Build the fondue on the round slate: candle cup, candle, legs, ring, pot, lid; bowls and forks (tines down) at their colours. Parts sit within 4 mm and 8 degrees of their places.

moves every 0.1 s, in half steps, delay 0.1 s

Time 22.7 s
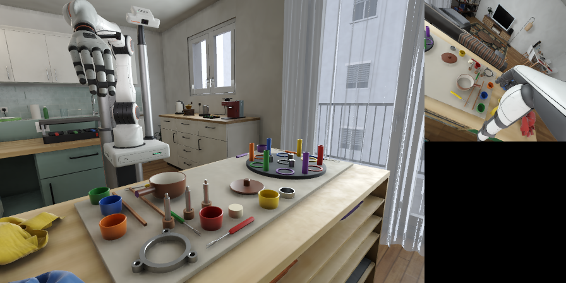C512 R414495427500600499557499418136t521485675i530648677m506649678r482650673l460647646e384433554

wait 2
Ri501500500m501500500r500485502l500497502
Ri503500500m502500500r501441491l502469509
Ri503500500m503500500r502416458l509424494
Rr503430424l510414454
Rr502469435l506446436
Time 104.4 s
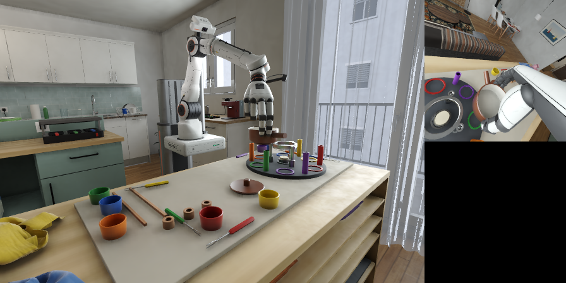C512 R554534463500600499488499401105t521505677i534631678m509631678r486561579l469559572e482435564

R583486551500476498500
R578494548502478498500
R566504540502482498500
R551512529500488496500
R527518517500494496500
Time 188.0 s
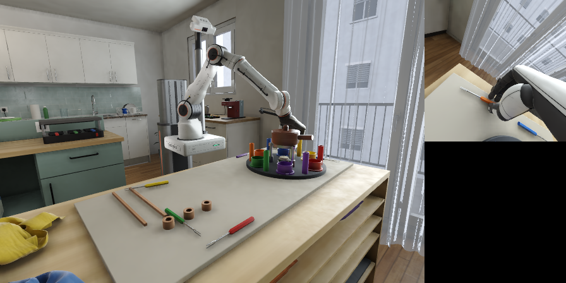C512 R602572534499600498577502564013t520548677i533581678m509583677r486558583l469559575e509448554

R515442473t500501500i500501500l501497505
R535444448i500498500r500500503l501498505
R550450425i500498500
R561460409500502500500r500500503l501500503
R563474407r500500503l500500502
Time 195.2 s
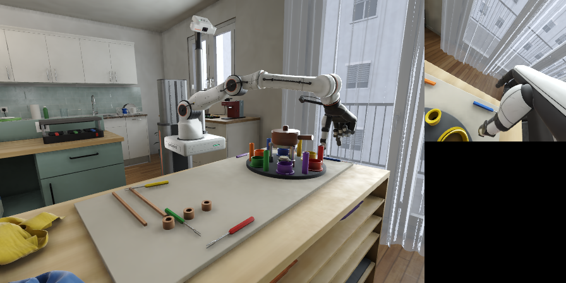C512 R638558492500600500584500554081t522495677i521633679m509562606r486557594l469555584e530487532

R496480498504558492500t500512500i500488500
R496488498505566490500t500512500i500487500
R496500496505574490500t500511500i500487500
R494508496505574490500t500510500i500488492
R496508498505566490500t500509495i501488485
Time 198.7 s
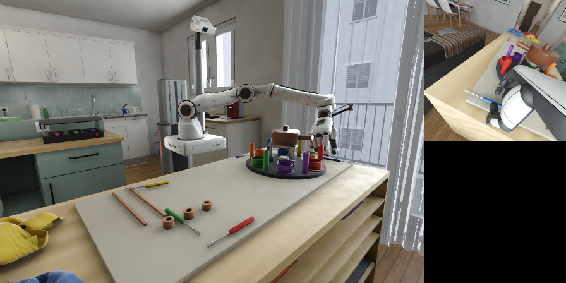C512 R638573491521595477425500433012t524543654i524591657m509562606r486557594l470556585e548499558

R498514500500498500500t500504500i501494499
R498516500
R498512502t500504500i501495500
R496512502t500503500i500495500
R496508502
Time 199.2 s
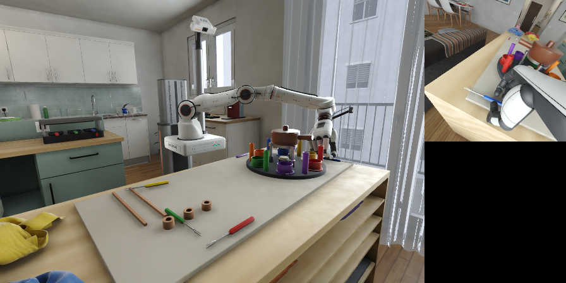C512 R639576490521595477426500433006t524546654i525585656m509562606r486557594l470556585e548501558

R496502500t500503500i500495500
Rt500503500i501495500
R498498500t500504500i501495500
Rt500504500i501495500
Rt500504500i500495500
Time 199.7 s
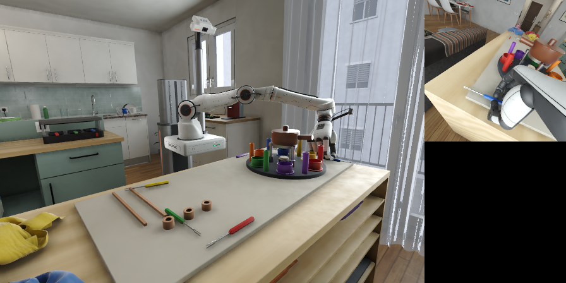C512 R639578490521595477426500433000t524551655i526578657m509562606r486557594l470556585e548501558

Rt500500499i500499499
Rt500502498i500498498m500500498r500500498l500500498
Rt501504497i501496497m500499495r500500496l501500496
Rt501505498r500500496
Rt501506497i501494497m500500495r500500496l501501496
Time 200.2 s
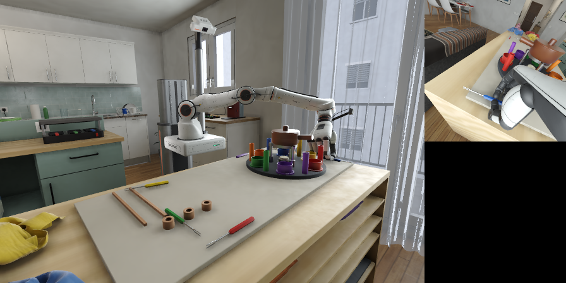C512 R639578490521595477426500433000t524552654i526577657m509562604r486557592l470556583e548502558

R496494500m500500495r500500496l501501496
R496480500502498502500t500504498i500496498r500501496
R494462502502496504500t500503499i500498499m500500496r500501496l500501497
R486446507501492512500m500501496l500501497
R469440516501488520500r499502498
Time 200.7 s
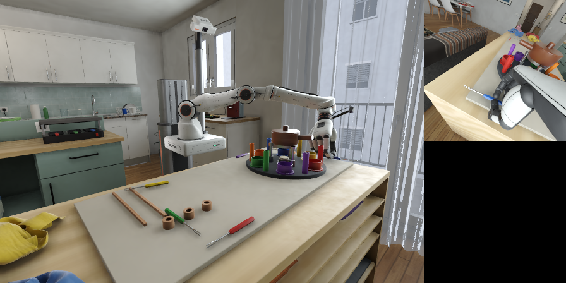C512 R638574490519596478427499432000t525552654i526577656m509561596r486557585l470557577e548500558

R449436525502478532500t500504499i500496499
R430432534504470544500i501496498m500501498r499502498l500500499
R420434542505466556500t500505498i501495498m500501497r500501497l500501498
R417438546507462564500i501495497r500501497
R417446546506458570500t501506497i501494497m500501498r500502497l500501498
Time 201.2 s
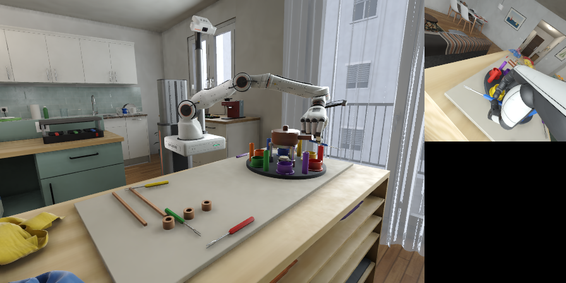C512 R623558498491598483448481417000t524552655i526576657m510563592r486560582l469558575e543482563

R413446547506454572500
R413450549506454574500m500500499
R413452549506454572500
R413454549506456572500
R407452551506456572500
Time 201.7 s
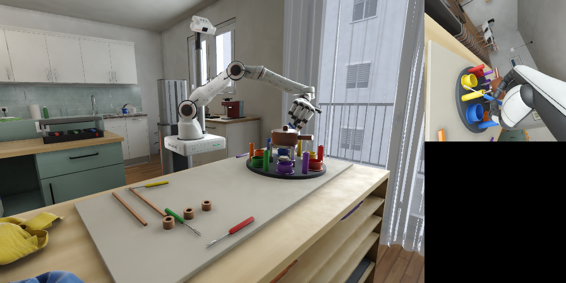C512 R599544510442577473504470405000t525552655i526576657m510564589r486561580l469559573e534466572

R405452545506460566500
R408454535505464558500
R417458516503472548500
R430466494504478538500
R455480472503484528500
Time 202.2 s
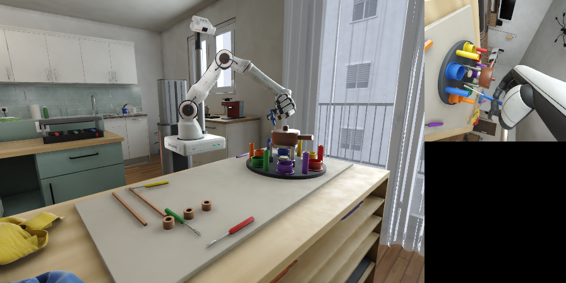C512 R574530519423539450550489414000t525552655i526576657m510564589r486561580l469559573e517449580

R478492459501490520500
R496502462501496512500
R502504470502498506500
R503500486500498502500
Rt500505497i501495497
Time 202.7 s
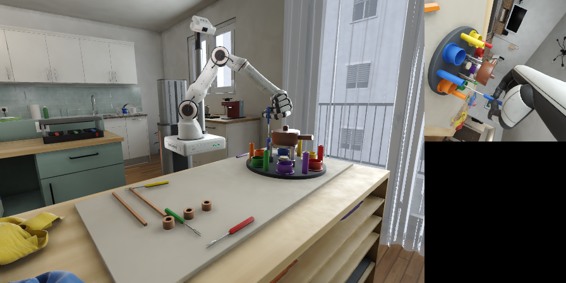C512 R568527510422527444558501419000t525552655i526576657m510564589r486561580l469559573e513446578

Rt500503498i501497498
R496498500t500503499m500500502r500499502l501499502
Ri500498499m500499504r500499503
Rt500503499r500499503l501499503
R498500500m499499503r500499502
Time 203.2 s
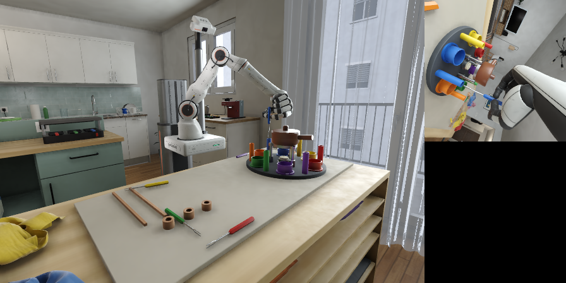C512 R569527510422527443559500419000t524552655i527576657m510563591r486560581l469558574e513446578

R500504498
R500508498
R500508500
R498508500
R498510500
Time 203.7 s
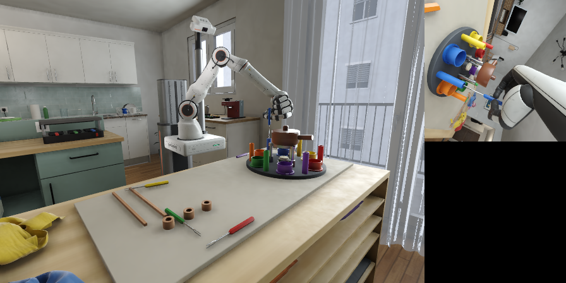C512 R569529509422527443559500419000t524552655i526577657m509562594r486559583l469558576e515447578

R496508500
hold
hold
hold
R498518500
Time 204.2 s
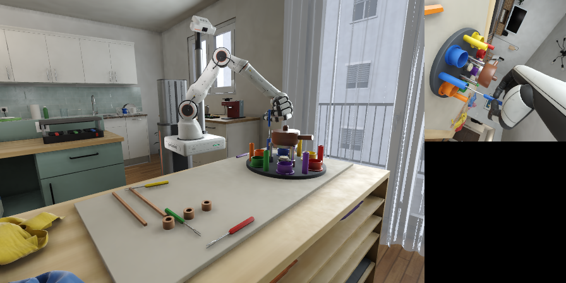C512 R569530509422527443559500419000t524552655i526577657m509562594r486559583l469558576e515448578

R498538500
R498550500
R496550500
R496546502
R498536500
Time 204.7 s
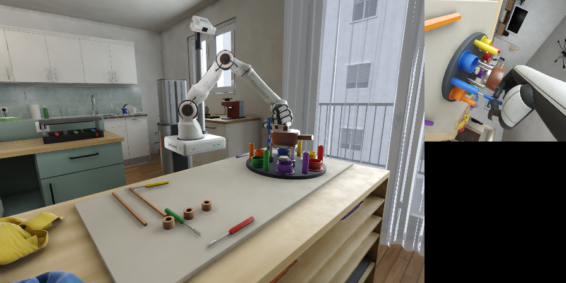C512 R569542509422526444559500419000t524552655i526577657m509562594r486559583l469558576e520451577

R498526500i501497498r500500501
R498518500
R498516500
R498512500r500500499
R498506500
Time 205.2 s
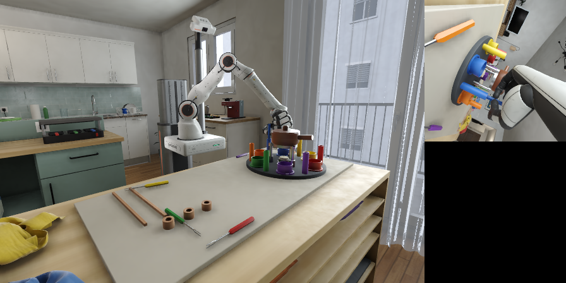C512 R569548509422526443559500419000t524552655i527577657m509562594r486559584l469558576e524455577

hold
R498498500502500498500
hold
R496498500
Rt500502499i500498499
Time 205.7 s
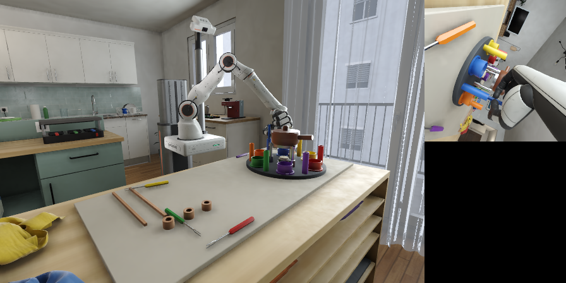C512 R569549509422527444559501419000t524552655i527577657m509562594r486559583l469558576e524455577

Rt500501500i500499500
R498496502t500499500i500501500
Rt500498500
Rt500497500i500502500
Rt500496500i499506500m500500502r500499502l500499501
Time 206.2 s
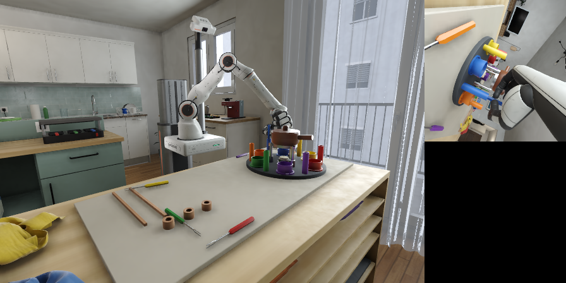C512 R569549510422528444559501419000t524551655i527578657m509562594r486559583l469558576e524455577

R500496500t500492500i498511500m500500503r500499503l501498504
R508490508t500493500i498511500m500501505l501498506
R519480517t500496500m500502505r500500503l501499506
R523472519502498500500m500501505r500500503l500500505
R521472519508494500500r500500503
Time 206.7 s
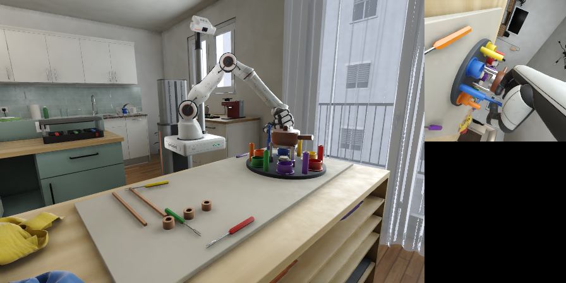C512 R573546512422528443559501419013t524543655i525591657m509563600r486558588l470556582e524455578

R521486521520484497500m500500503r500500503
R523506525534474496500m500500502r500500503l501500501
R523518527548466495500m500499502
R523524527558458493500m500499502r500499502
R519524523563456491500
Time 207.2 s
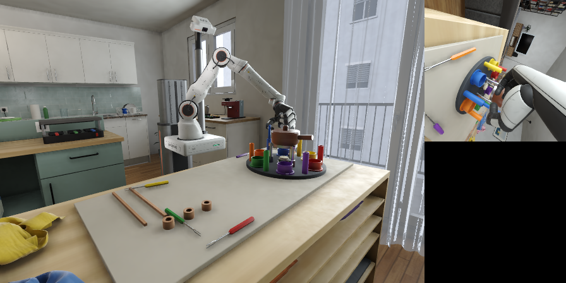C512 R580547518436545438575521437013t524543655i524591657m509563604r486558592l470556585e515447579

R517522519565456491500r500499501
R515518517559460491500m500500501
R513514513553466491500
R512514509547470490500
R510512507540474492500
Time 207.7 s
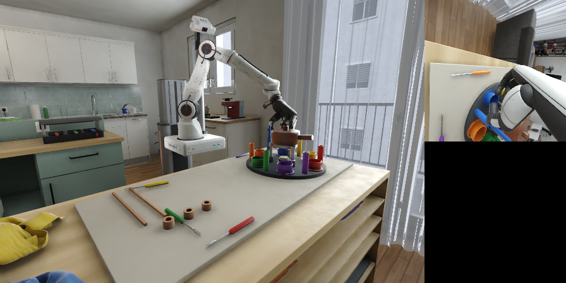C512 R586555523460577450591538485013t524543655i524591657m509562605r486557593l470556585e497438575

R510512505538476494500
R510512505536478494500
R508512502536478494500
R508512502536478494500
R510516505538476496500
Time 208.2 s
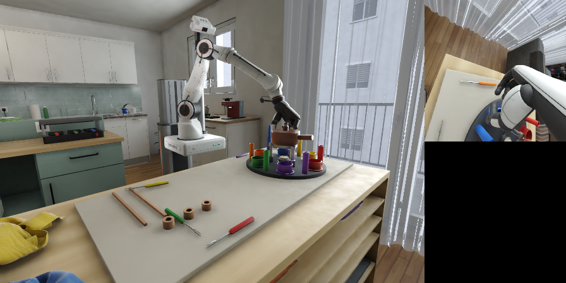C512 R590559526472591470592534518013t524543655i524591657m509562605r486557593l470556585e495438569

R514520507542472496500
R516524507544470494500
R520528507550468495500
R523534511554466495500
R521534511546470494500
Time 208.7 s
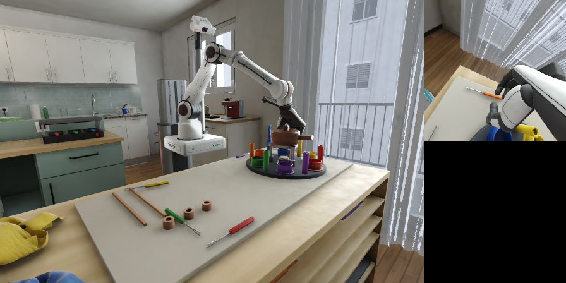C512 R596566530480598500582517555013t524543655i524591657m509562605r486557593l470556585e506446556

R517532511536476496500
R512526509524486497500
R508522508514494499500
R502512506
hold
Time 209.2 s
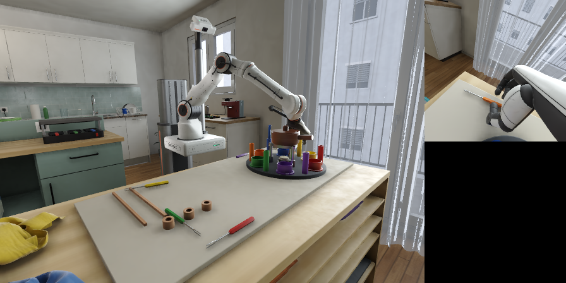C512 R600573533480596520572500569013t524543655i524591657m509562605r486557593l470556585e519461544

hold
hold
R498506498500502500500t500503500i500496500
R498514498t500505500i501494500
R498516498500502500500
R498514500500502500500t500503500i501494499
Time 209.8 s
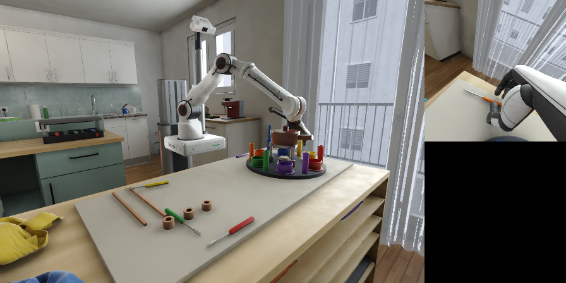C512 R600575533481596521573500569009t524545655i525588657m509562605r486557593l470556585e519462543

R496512500t500502500i500494500
R496510500t500502500i500494500
Rt500503500i500495500
Rt500504500i501494500
Rt500504500i500500499
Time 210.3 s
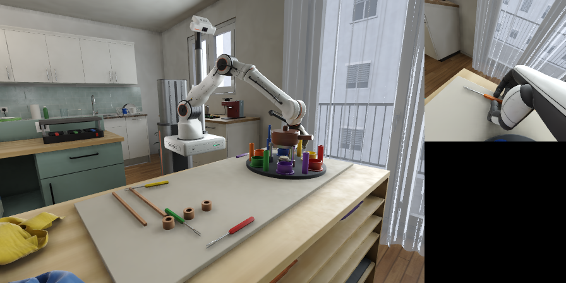C512 R600578533480596521573500568000t524549655i526580657m509562605r486557593l470556585e520463542

Rt500504499
Rt500500499i500498499
Rt501501499i501495499m500500499r500500499l500500499
Rt500503498i501493498m500499495r500500496l500500496
Rt501505498l501500496
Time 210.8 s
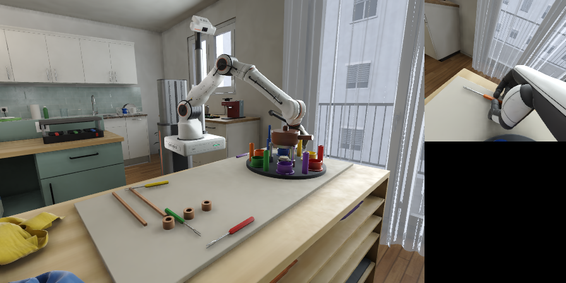C512 R600578533481596521573500568000t524552654i526578657m509562605r486557593l470556585e520463543

Rt501506497i501494497m500500495r500500496l501501496
Rm500500495r499500496l501501496
R498494502r499500496
R498480502500502500500m500500496r500501496l500501497
R498462500500506500500t500506497m500500496r500501496l500501497
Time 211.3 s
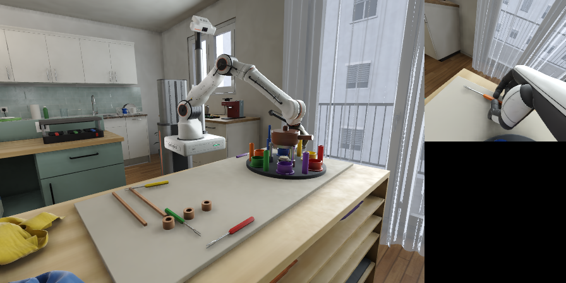C512 R600578533481596521573500568000t525552654i526577657m509562597r486557586l470557578e520463543

R498444498504516504500
R496432496509526513500m500500496r500501497l500501497
R495416490517538521500
R493404484522550529500m500501497r499502498l500501497
R487402479530558538500
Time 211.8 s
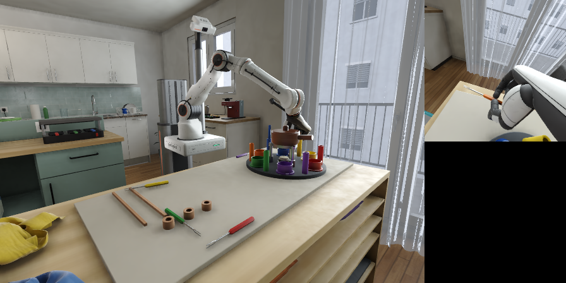C512 R600562533478592532585503552000t525552654i526577657m509562591r486558582l469559574e514457545

R481408475534564542500m500502498r499502498
R475420473536564544500
R471426472538562544500
R470434470540560544500
R466442470542558546500
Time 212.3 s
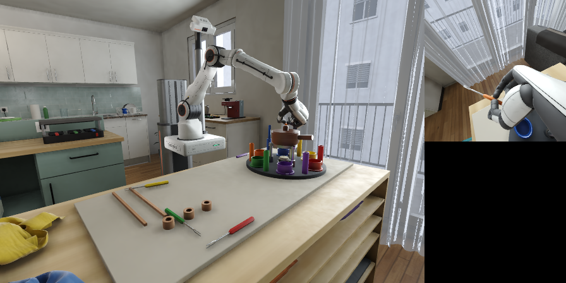C512 R595538528478567571596530502000t525552654i526577657m509564589r485560580l469559572e506452543

R462450468542556546500
R460456468542556546500
R456458468544554546500
R454462469544552546500
R450464467545554548500
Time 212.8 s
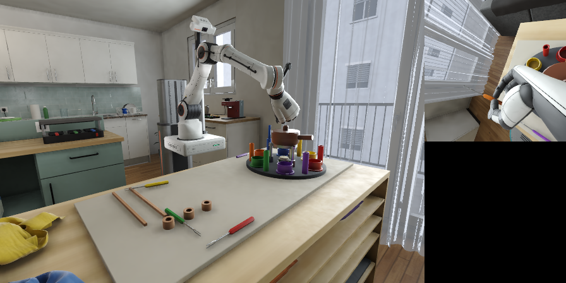C512 R586523521505528596567571476000t525552654i526577657m509564589r485560580l469559572e496448541

R450468469547552549500
R448470469548550547500
R446472469548548545500
R443472471548548545500
R443470471550550545500
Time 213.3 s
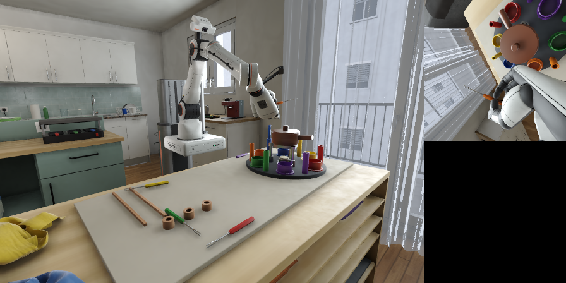C512 R575512512549497587519598492000t525552654i526577657m509564589r485560580l469559572e486443544

R442468469552550545500
R440468467552548545500
R438472465554548543500
R438478465554546541500
R438490463558544539500
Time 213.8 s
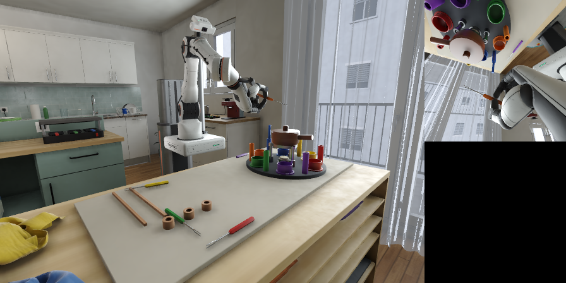C512 R561504501587493549486591540000t525552654i526577657m509564589r485560580l469559572e476438550

R440506463560542539500
R450532465562536537500
R459552472566532538500
R473564481564524533500
R485564489557516527500
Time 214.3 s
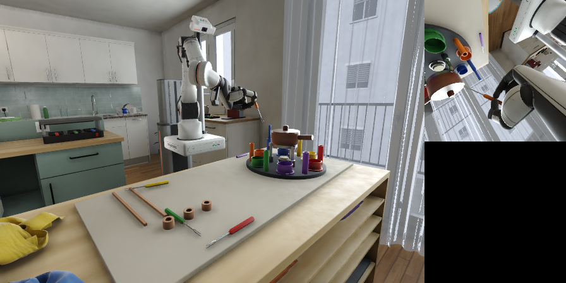C512 R547510489599512512484546588000t525552654i526577657m509564589r485560579l469559572e472439546

R492558494545510522500
R496548498533508518500
R498536500523504511500
R498524502512502505500
R498512502
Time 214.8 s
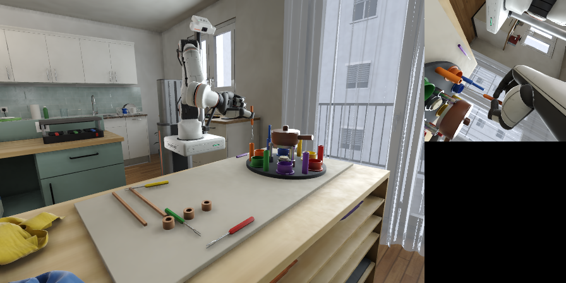C512 R545525487596527509489505599000t525552654i526577657m509564589r485560579l469559572e473446533

R498502502500500500500
R498498502500500500500
hold
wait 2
R500500502
R502500502
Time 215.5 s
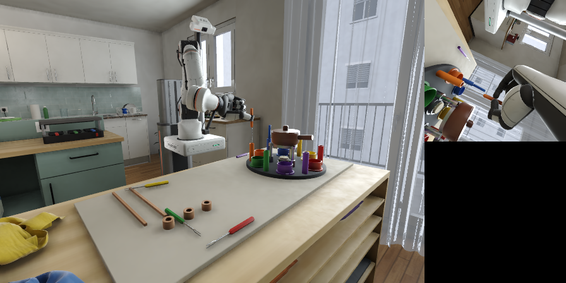C512 R545527487596527510489503599000t525552654i526577657m509564589r485560580l469559572e473447532

hold
hold
hold
R498500504502500502500t500505498i501493496r500501500
R498504504
R498506504502500502500
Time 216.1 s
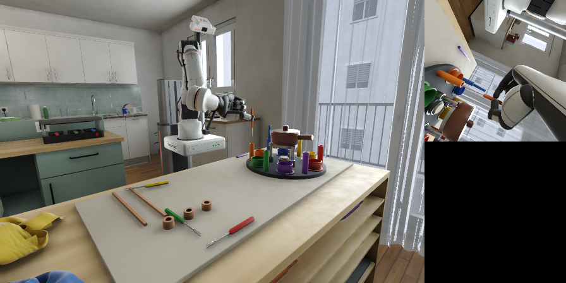C512 R545527487596528510489502599000t525552654i526577657m509564589r486560580l469559572e473447532

R498508504
R498510502
R498510502
R500506502
R500502502
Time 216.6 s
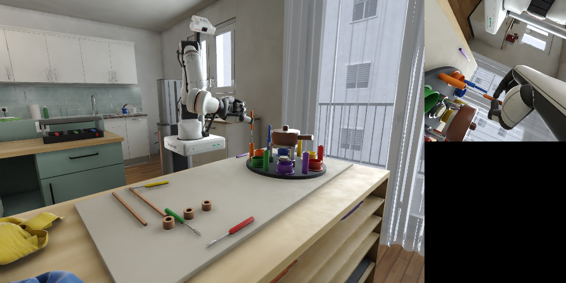C512 R545530487595529510489501599000t525552655i526577657m509564589r486561580l469559572e474448531

hold
hold
R498518502
R498538502
R498550502
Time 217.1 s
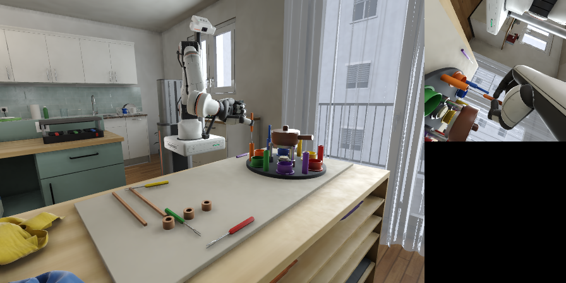C512 R545533487595529510489501599000t525552655i526577657m509564589r486561580l469559572e474448530

R498552502
R498546502
R498536502
R498526502
R500518502
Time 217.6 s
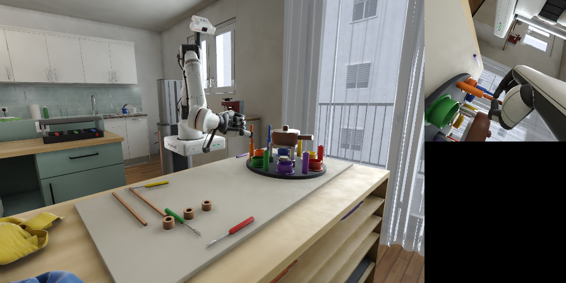C512 R545546487595528510489501599000t525552655i526577657m509564589r486561580l469559572e475454524

R500514502
R498512502
R498506502
hold
hold
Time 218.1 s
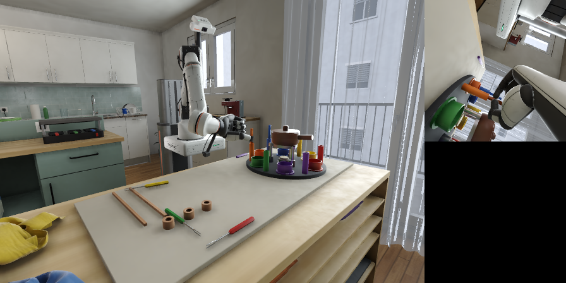C512 R545549487595529510489501599000t524552655i526577657m509564589r486561580l469559572e475455522

Rt501503499i501497498
Rt500501500i500499500
Rt500499500i500501500
Rt500498500i500502500
Rt500497500i500503500
R496496502t500496500i499505500m500499502r500499501l500499501
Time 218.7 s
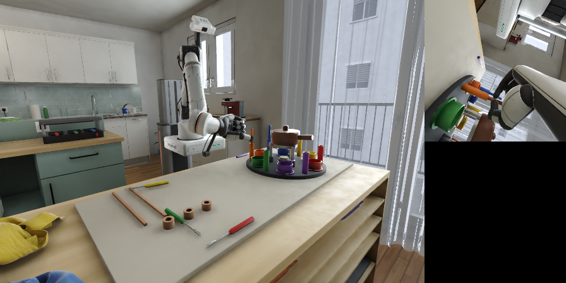C512 R545549487595529510489501599000t525551655i526578657m509564589r486561580l469559572e475455522

R484488499t500492500i498510500m500499508r500499502l501498505
R472478499t500492500i499510500m500499508r500497509
R470476498t500496500m500500509r500498506l501498508
R474478501m499500508r500499504l500499505
R484486501m499499507r500500503l500500504
